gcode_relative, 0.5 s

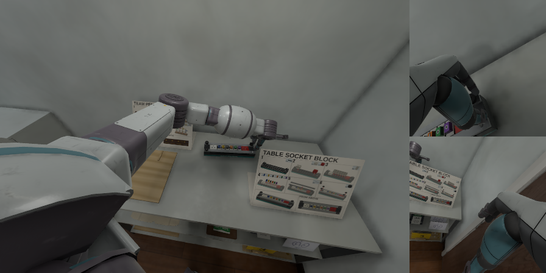R 152 -498 589, 0 0 -100, 100 0 0, 119, tips 21 -14 152, 30 130 154, 6 130 154. L 797 112 75, -3 -1 -100, -86 -51 3, 20, tips 21 -32 153, 22 -90 155, 9 -55 92. Base. Head 34 44. Camera 125 47 730, 59 40 -70, 56 -83 0

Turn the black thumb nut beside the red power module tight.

T2 G91 G1 X-27.0 Y30.0 Z0.4 A0.0 B0.0 C0.0 S16.5
T2 M100 (index) 0.2 -0.8 -0.7
